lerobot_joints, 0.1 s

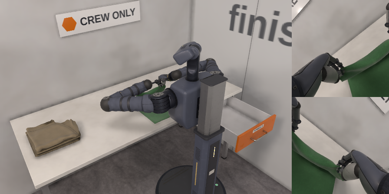R joints 82 44 -90 133 27 -87 88, 504 -109 910, 32 2 -95, 95 4 32, 0, tips 18 46 121, 22 59 126, 4 54 124, -12 49 122, -27 51 109. L joints 77 42 -84 132 26 -91 86, 508 106 912, 31 0 -95, -95 1 -31, 0, tips 20 -48 121, 23 -61 127, 3 -53 124, -13 -50 122, -28 -52 109. Torso joints 600. Base. Camera -920 952 1877, 72 -46 -51, -56 -83 -4
{"right_j1.pos": 82.3, "right_j2.pos": 44.3, "right_j3.pos": -90.1, "right_j4.pos": 133.0, "right_j5.pos": 26.8, "right_j6.pos": -86.8, "right_j7.pos": 88.4, "right_grip.pos": 0, "right_thumb_x.pos": 17.8, "right_thumb_y.pos": 46.0, "right_thumb_z.pos": 121.4, "right_index_x.pos": 22.1, "right_index_y.pos": 59.0, "right_index_z.pos": 126.4, "right_middle_x.pos": 3.7, "right_middle_y.pos": 53.8, "right_middle_z.pos": 124.4, "right_ring_x.pos": -12.5, "right_ring_y.pos": 48.8, "right_ring_z.pos": 121.6, "right_little_x.pos": -27.4, "right_little_y.pos": 50.9, "right_little_z.pos": 109.3, "left_j1.pos": 77.4, "left_j2.pos": 42.1, "left_j3.pos": -84.3, "left_j4.pos": 131.7, "left_j5.pos": 26.1, "left_j6.pos": -91.0, "left_j7.pos": 85.7, "left_grip.pos": 0, "left_thumb_x.pos": 19.8, "left_thumb_y.pos": -47.9, "left_thumb_z.pos": 120.7, "left_index_x.pos": 22.6, "left_index_y.pos": -61.3, "left_index_z.pos": 126.6, "left_middle_x.pos": 3.2, "left_middle_y.pos": -52.6, "left_middle_z.pos": 123.6, "left_ring_x.pos": -12.9, "left_ring_y.pos": -49.9, "left_ring_z.pos": 121.7, "left_little_x.pos": -27.9, "left_little_y.pos": -52.3, "left_little_z.pos": 109.4, "t1.pos": 599.6, "forward.pos": 0.0, "left.pos": 0.0, "turn_left.pos": 0.0}

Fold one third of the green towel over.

{"right_j1.pos": 79.9, "right_j2.pos": 44.4, "right_j3.pos": -92.3, "right_j4.pos": 137.7, "right_j5.pos": 20.9, "right_j6.pos": -90.6, "right_j7.pos": 91.4, "right_grip.pos": 0, "right_thumb_x.pos": 21.8, "right_thumb_y.pos": 78.9, "right_thumb_z.pos": 100.1, "right_index_x.pos": 19.6, "right_index_y.pos": 30.9, "right_index_z.pos": 112.9, "right_middle_x.pos": 4.7, "right_middle_y.pos": 43.5, "right_middle_z.pos": 119.0, "right_ring_x.pos": -12.5, "right_ring_y.pos": 48.7, "right_ring_z.pos": 121.6, "right_little_x.pos": -27.3, "right_little_y.pos": 50.8, "right_little_z.pos": 109.3, "left_j1.pos": 74.9, "left_j2.pos": 42.3, "left_j3.pos": -86.6, "left_j4.pos": 136.3, "left_j5.pos": 20.0, "left_j6.pos": -94.2, "left_j7.pos": 88.6, "left_grip.pos": 0, "left_thumb_x.pos": 21.9, "left_thumb_y.pos": -79.4, "left_thumb_z.pos": 99.7, "left_index_x.pos": 19.0, "left_index_y.pos": -32.3, "left_index_z.pos": 113.3, "left_middle_x.pos": 4.5, "left_middle_y.pos": -43.8, "left_middle_z.pos": 118.9, "left_ring_x.pos": -12.8, "left_ring_y.pos": -49.6, "left_ring_z.pos": 121.7, "left_little_x.pos": -27.0, "left_little_y.pos": -52.5, "left_little_z.pos": 109.4, "t1.pos": 599.0, "forward.pos": 0.1, "left.pos": 0.0, "turn_left.pos": 0.0}
